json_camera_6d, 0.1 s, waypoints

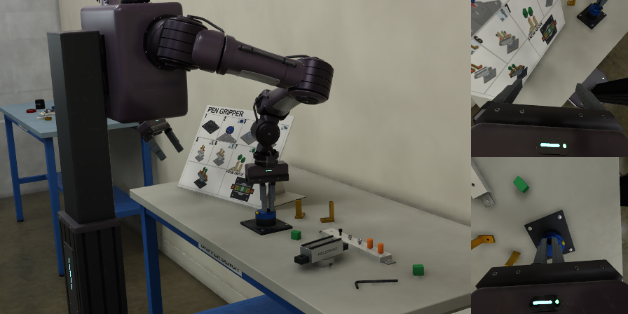R 89 135 1923, 5 98 22, -98 9 -18, 9. L -206 -16 2230, 57 82 -4, -38 22 -90, 110. Base. Camera 621, -5 -97 -22
{"right": {"position": [0.089, 0.135, 1.923], "rotation": [0.197, 0.204, -0.959, -0.979, 0.086, -0.183], "gripper": 0.009}, "left": {"position": [-0.206, -0.016, 2.230], "rotation": [0.729, -0.531, -0.431, -0.375, 0.217, -0.901], "gripper": 0.110}, "base": [0.000, 0.000, 0.000]}

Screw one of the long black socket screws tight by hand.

{"right": {"position": [0.089, 0.135, 1.923], "rotation": [-0.462, 0.213, -0.861, -0.886, -0.062, 0.460], "gripper": 0.000}, "left": {"position": [-0.205, -0.016, 2.230], "rotation": [0.720, -0.537, -0.439, -0.383, 0.220, -0.897], "gripper": 0.110}, "base": [0.000, 0.000, 0.000]}
